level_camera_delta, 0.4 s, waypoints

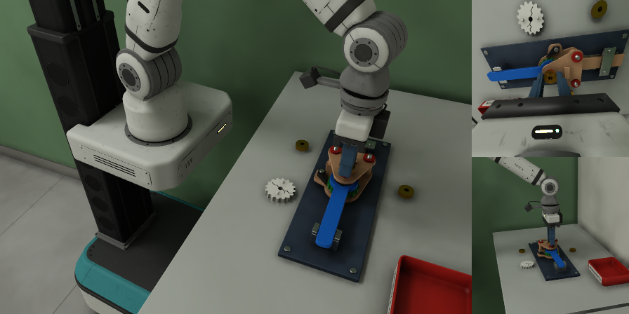R 188 478 539, 0 100 0, 42 0 91, 25. Base. Camera 562, -1 65 76, 100 1 0

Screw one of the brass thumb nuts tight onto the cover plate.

R500500500500502500515 B500500500
